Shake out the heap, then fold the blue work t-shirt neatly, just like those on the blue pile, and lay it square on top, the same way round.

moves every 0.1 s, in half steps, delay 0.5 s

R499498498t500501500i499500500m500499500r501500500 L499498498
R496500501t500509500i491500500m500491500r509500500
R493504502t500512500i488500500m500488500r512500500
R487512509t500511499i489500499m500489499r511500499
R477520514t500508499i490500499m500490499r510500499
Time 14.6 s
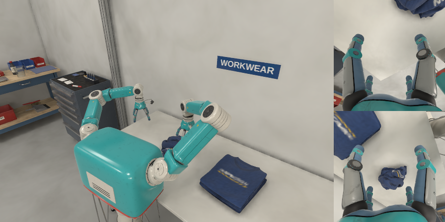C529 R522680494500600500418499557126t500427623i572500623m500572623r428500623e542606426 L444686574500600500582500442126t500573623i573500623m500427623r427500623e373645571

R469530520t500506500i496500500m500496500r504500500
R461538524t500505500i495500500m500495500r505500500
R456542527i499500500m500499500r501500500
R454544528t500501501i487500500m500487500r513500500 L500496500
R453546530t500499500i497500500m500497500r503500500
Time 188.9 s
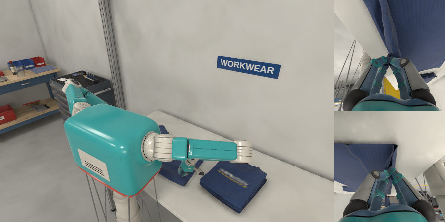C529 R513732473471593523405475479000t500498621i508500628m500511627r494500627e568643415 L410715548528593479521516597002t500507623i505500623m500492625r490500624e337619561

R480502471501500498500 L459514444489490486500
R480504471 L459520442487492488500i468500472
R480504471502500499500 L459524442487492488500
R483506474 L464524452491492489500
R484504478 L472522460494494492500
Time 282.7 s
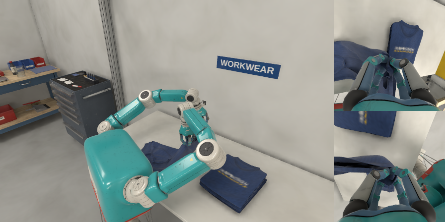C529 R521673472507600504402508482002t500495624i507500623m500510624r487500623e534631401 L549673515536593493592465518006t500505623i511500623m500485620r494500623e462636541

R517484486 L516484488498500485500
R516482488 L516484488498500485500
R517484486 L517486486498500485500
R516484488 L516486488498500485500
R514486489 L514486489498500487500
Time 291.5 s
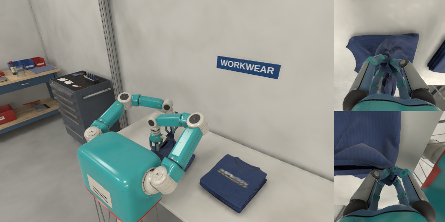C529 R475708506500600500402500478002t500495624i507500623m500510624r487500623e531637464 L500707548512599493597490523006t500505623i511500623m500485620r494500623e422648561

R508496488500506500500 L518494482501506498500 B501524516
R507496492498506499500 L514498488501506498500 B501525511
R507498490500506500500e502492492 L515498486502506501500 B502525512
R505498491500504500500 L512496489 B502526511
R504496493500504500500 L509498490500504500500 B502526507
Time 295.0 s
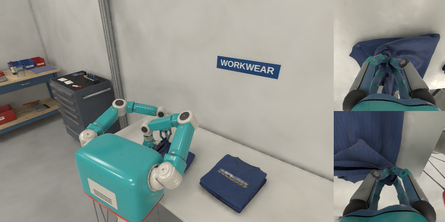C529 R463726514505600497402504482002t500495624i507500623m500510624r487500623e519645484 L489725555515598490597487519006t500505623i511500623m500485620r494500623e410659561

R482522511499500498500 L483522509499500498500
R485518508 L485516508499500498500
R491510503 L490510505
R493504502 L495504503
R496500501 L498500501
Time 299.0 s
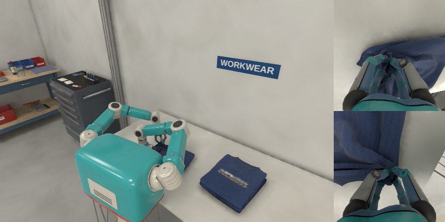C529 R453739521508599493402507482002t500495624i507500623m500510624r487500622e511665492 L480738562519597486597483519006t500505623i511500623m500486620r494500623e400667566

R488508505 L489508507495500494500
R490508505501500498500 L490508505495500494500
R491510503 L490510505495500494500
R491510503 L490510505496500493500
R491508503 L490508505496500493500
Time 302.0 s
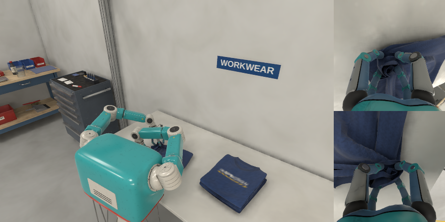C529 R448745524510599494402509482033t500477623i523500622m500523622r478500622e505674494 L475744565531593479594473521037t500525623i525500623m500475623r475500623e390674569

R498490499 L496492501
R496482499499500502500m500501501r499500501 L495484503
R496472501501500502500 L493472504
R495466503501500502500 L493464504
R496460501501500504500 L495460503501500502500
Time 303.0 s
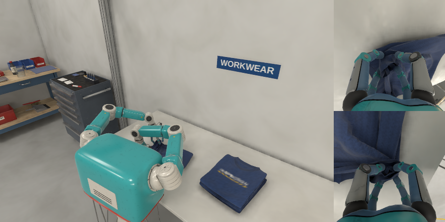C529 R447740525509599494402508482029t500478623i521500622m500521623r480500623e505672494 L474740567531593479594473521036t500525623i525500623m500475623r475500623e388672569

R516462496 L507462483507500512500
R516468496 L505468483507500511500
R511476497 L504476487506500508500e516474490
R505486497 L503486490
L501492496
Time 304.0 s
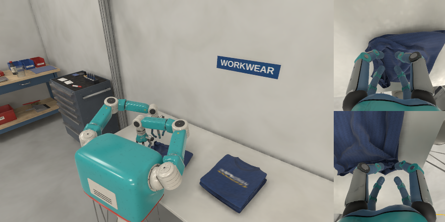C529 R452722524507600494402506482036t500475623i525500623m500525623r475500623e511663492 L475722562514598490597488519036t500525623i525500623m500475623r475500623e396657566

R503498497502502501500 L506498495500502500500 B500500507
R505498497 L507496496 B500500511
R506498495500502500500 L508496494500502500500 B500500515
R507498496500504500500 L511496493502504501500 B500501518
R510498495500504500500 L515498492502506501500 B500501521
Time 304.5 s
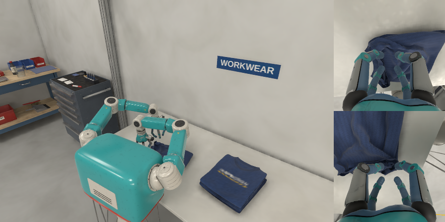C529 R452722524507600494402506482036t500475623i525500623m500525623r475500623e511663492 L475722562515598489597488519036t500525623i525500623m500475623r475500623e396657566

R512498495500506500500 L520498489500506500500 B500502521
R516498494500508500500e514492496 L524498489500506500500 B500503522
R519498493500508500500 L529496488500508500500 B500504522
R519496493500508500500 L529496486500508500500 B500505521
R518496495500508500500 L529498488500508500500 B500506519
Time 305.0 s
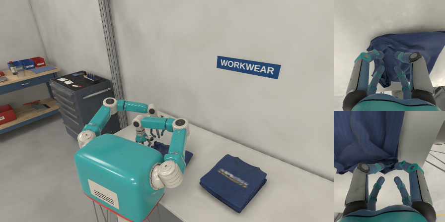C529 R451722524507600495402506480036t500475623i525500623m500525623r475500623e512663494 L473722563514598490597488520036t500525623i525500623m500475623r475500623e395657563

R516498494500508500500 L529498488501508498500 B500507518
R514498494500506500500 L527496487501508498500 B500508516
R512496493500506500500 L522496490500506500500 B500509513
R512496495500506500500 L517496491500504500500 B501509511
R509498497500504500500 L512496493500504500500 B502510508
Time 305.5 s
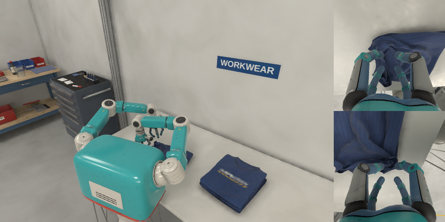C529 R450722524507600495402506479036t500475623i525500623m500525623r475500623e513662499 L472722563514598490597488522036t500525623i525500623m500475623r475500623e393658558

R507498498 L512498495
R507498496500504500500 L512498493500504500500
R506496495 L511496493
hold
R500498500 L502498499
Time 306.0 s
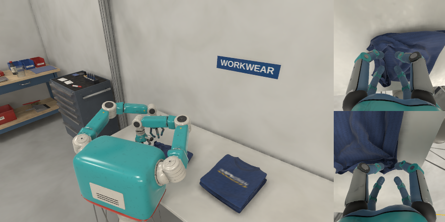C529 R451722524507600495402506481036t500475623i525500623m500525623r475500623e515662502 L473722562515598490597488521036t500525623i525500623m500475623r475500623e395659554

hold
hold
R501496498
hold
hold
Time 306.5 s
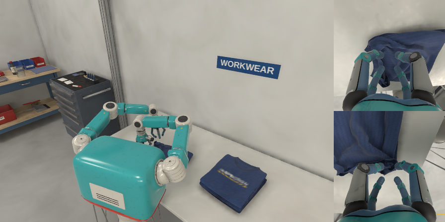C529 R452722523507600495402506482036t500475623i525500623m500525623r475500623e516662502 L475722562514598489597488519036t500525623i525500623m500475623r475500623e397660553

R506498495t500493500i507500500m500507500r493500500 L504498495t500507500i507500500m500493500r493500500 B500500500
R512502493499500498500t500484500i516500500m500516500r484500500 L510500488t500515500i515500500m500484500r485500500
R522504488497500495500t500482500i518500500m500518500r482500500 L517502478499500498500t500517500i518500500m500482500r483500500
R533510489496500493500t500488500r487500500 L528508475497500495500i513500500
R541518487494500492500 L533516472497500495500
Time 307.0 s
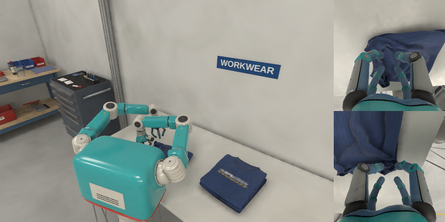C529 R452722523507600495402506482036t500475623i525500623m500525623r475500623e516662502 L475722561514598489597488519036t500525623i525500623m500475623r475500623e397660553

R543520482493500489500 L535518469497502495500
R539522481493500489500 L533522468497502495500
R536526486493500489500 L529524473498500493500r499500500
R529528486493500489500 L525526478498500493500
R526530485495500490500 L521528479497500495500
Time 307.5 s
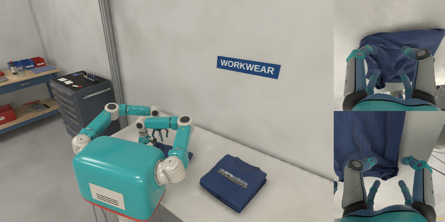C529 R456724521510599493402508482070t500458623i541500623m500541623r459500623e519662501 L479724558516598488597486519069t500542623i541500623m500459623r459500623e400661552

R521532487496500493500 L518532482497500497500
R516534488 L517534486499500498500
R512536489 L514536489
R509534490 L509532492
R506524495e498508501 L504524495
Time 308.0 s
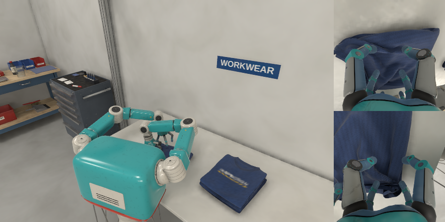C529 R468732517520597486403517481074t500456623i544500623m500544623r456500623e524665500 L488731550521597485596482519074t500544623i543500623m500456623r457500623e406666550

R501514498e500502500 L501514496
hold
L501498498
R501498498
hold
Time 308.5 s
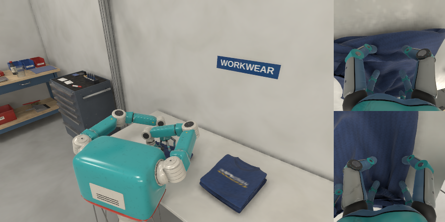C529 R472741514522596484404519481074t500456623i544500623m500544623r456500623e526671500 L492741547523596484596481519074t500544623i543500623m500456623r457500623e410673549

hold
hold
hold
R496498501 L496496501
R493498502 L495496503
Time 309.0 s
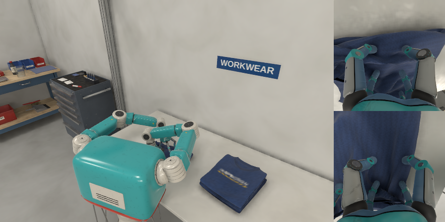C529 R472743514522596484404519481074t500456623i544500623m500544623r456500623e526671500 L492742547523596484596480519074t500544623i543500623m500456623r457500623e410674548

R491498503 L492498506
R486496504 L489498509
R481496507 L484498512
R479498508 L481498513
R477500508502500501500 L480498517
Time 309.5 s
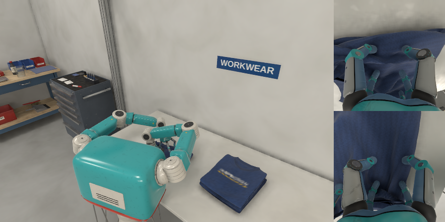C529 R472743514522596484404519481074t500456623i544500623m500544623r456500623e526671500 L492742547523596484596480519074t500544623i543500623m500456623r457500623e410674548

R476498510 L480498517
R476498511 L481498515
R478498510501500502500 L480498517
R476500510 L480498517
R476500510 L480498517
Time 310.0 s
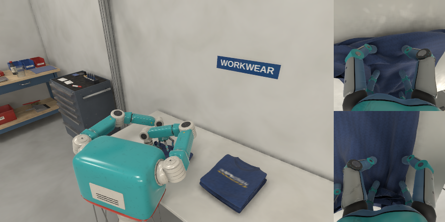C529 R468743516522596484404519481074t500456623i544500623m500544623r456500623e522672501 L489742550523596484596480519074t500544623i543500623m500456623r457500623e407674550

R476498510 L480498517
R478498510502500501500 L480496517
R478498512 L480496517
R476498511501500502500 L480498517
R476500510503500503500 L481500515
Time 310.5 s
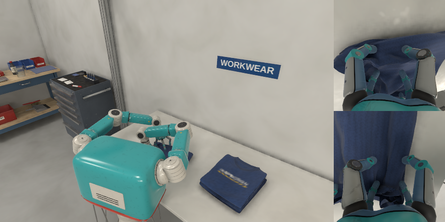C529 R461744520521597485403518481074t500456623i544500623m500544623r456500623e516673503 L483743556523596484596480519074t500544623i543500623m500456623r457500623e402674552

R476500510503502503500 L480498517
R476500510503500503500 L481498515
R476500510 L480498517
R476500510501500502500 L480498517
R476500510501500504500 L480498517
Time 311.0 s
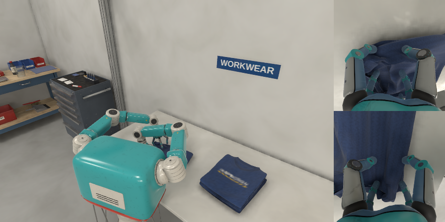C529 R456744523520597486403517481074t500456623i544500623m500544623r456500623e510674504 L478743560523596484596480519074t500544623i543500623m500456623r457500623e398674554

R478500510503500505500 L481498515
R478500510 L481498515
R483500509 L484498512
R486500506502500501500 L486498511
R491498503 L491498508
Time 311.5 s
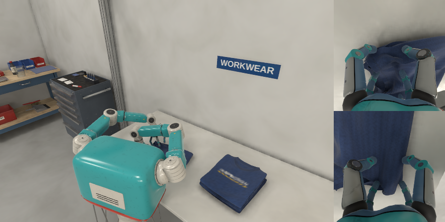C529 R449745526517598488403515482074t500456623i544500623m500544623r456500623e505676505 L473743566523596484596480519074t500544623i543500623m500456623r457500623e393674555

R493498502 L495498503
L498498499
hold
hold
R498492499501500502500 L498492499
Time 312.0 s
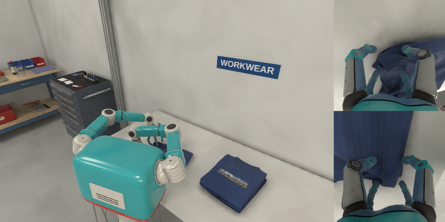C529 R444745529515598489403513482074t500456623i544500623m500544623r456500623e500677505 L469743569523596484596480519074t500544623i543500623m500456623r457500623e390675556

R498484499 L496484501
R496472501503500505500e508482500 L493472504
R494464500505500506500e508474500 L490462505499500502500
R493456502505500506500 L493456504501500504500
R491452502506500508500 L495452503505500506500
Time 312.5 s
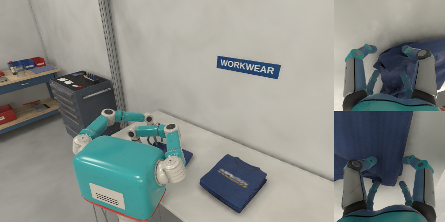C529 R443745529515598490403513482074t500456623i544500623m500544623r456500623e499677505 L468744570523596484596480519074t500544623i543500623m500456623r457500623e389675557

R491452502506500508500 L496454501507500511500
R491454503506500508500 L498454499510500516500
R491452503506500508500 L501456498511500518500
R491452502504500507500 L501456498514500517500
R491456502504500507500 L498460499512500516500
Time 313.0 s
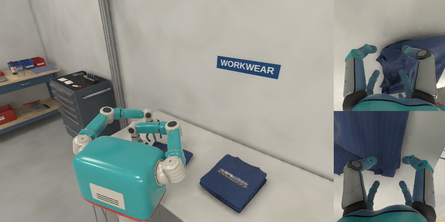C529 R442737530510599493402509482074t500456623i544500623m500544623r456500623e501672505 L466735571521597485597482519074t500544623i543500623m500456623r457500623e388671557

R489462501505500506500 L499464498510500516500
R494470500503500505500 L501474498507500511500
R496480501503500503500 L501482498505500506500
R498490499
R499496498500500500500
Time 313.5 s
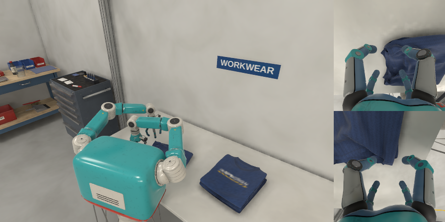C529 R439725531503600498402502483074t500456623i544500623m500544623r456500623e504666504 L466724572507600495598494517074t500544623i543500623m500456623r457500623e393661554

hold
hold
hold
Lr499500500
Lt500505501i508500501m500496501r492500501
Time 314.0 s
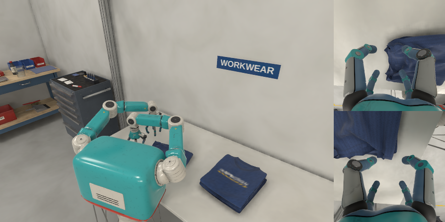C529 R438720532500600501402500483074t500456623i544500623m500544623r456500623e505664504 L466720572500600500598500517074t500544623i543500623m500456623r457500623e397657552

Lt500513502i522500500m500486502r478500500
Lt500522501i535500496m500477501r465500496
Lt500521500i538500489m500476499r462500489
Lt500515498i528500488r472500488
Lt500508498i515500491r485500491
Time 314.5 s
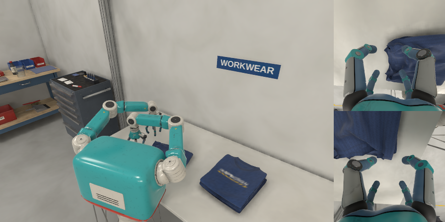C529 R438720532499600500402500483074t500456623i544500623m500544623r456500623e505664504 L466720572500600499599500517074t500544623i544500623m500456623r456500623e397657552

Li510500492r490500492
hold
hold
Rt500495501i508500501m500504501r492500501
Rt500489502i522500500m500514502r478500500
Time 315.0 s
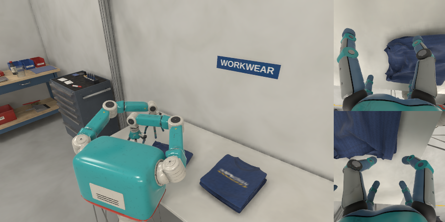C529 R438720532499600500402500483074t500456623i544500623m500544623r456500623e505664504 L466720572500600499598500517126t500570624i589500615m500429624r411500615e397657552

Rt500477501i535500496m500523501r465500496
Rt500478500i538500489m500524499r462500489
Ri528500488r472500488
Rt500492498i514500492r485500491
Rt500495498i509500493r490500492
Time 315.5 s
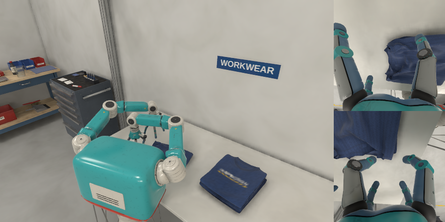C529 R438720532499600500402500483079t500454624i548500624m500546624r452500624e505664504 L466720572500600499598500517126t500573623i596500609m500428623r404500608e397657552

Rt500498499
hold
Ri503500497e499510502
Ri503500497e501526502 Le500500500
Rt500505501m500496500e499534504 Lt500495500m500504500
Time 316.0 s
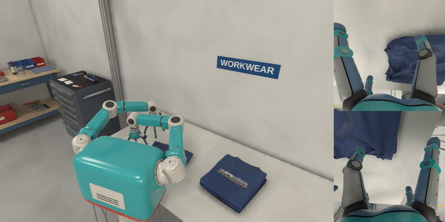C529 R438720532499600500402500483126t500429624i590500614m500572624r410500614e505664504 L466720572500600499598500517126t500573623i596500608m500428623r404500608e397657552

R500498500t500513501m500489500 Lt500487500m500512500
R498500499500502500500t500512500m500489500 L498500499500502500500t500488500
R496502499502504499500t500509499m500490499 L498502499500508500500t500490500m500510499
R496508499502506499500t500506499m500490499 L496506499500510500500t500493500m500510500
R496510499501510498500t500505500m500489500 L496510501498512499500t500495500m500511500
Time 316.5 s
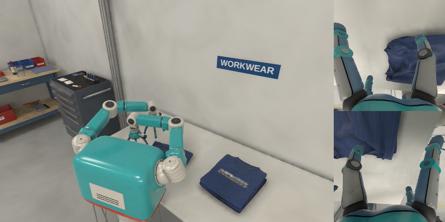C529 R438720532499600500402500483126t500427623i593500611m500572623r404500608e505666504 L466720572500600499598500517126t500573623i596500608m500428623r404500608e397657552

R496514499501512496500t500505500m500488500 L493512502496516499500t500495500m500512500
R496514499503512497500t500506500m500488500 L493514502497518497500t500494500m500511500e493506504
R496514499502512499500t500508500m500495500 L494514500499518498500t500493500m500505500
R494514498501512498500t500508500m500496500 L496514501498518499500t500492500m500505500
R494514500501512496500t500508500 L496514501496518499500t500492500
